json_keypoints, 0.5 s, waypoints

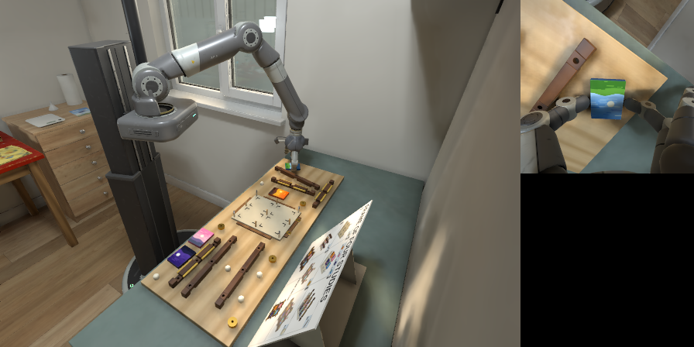R 575 305 31, 0 0 -100, -14 99 0, 57, tips 0 -41 165, 30 125 157, 0 39 167, -30 125 157. Base. Camera 622 -885 729, -15 83 -54, 98 19 1
{"arm": {"points": [575.5, 305.6, 151.1, 580.4, 266.8, 31.3, 569.9, 343.3, 31.0], "thumb": [0.0, -41.5, 165.2], "index": [30.3, 124.5, 157.2], "middle": [0.0, 39.0, 167.4], "ring": [-30.3, 124.8, 156.6]}, "base": [0.0, 0.0, 0.000]}

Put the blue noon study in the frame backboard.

{"arm": {"points": [575.5, 305.1, 147.8, 579.9, 271.5, 27.8, 570.5, 338.5, 27.8], "thumb": [0.0, -36.2, 157.9], "index": [30.3, 124.7, 156.7], "middle": [0.0, 34.0, 160.3], "ring": [-30.3, 125.3, 156.7]}}
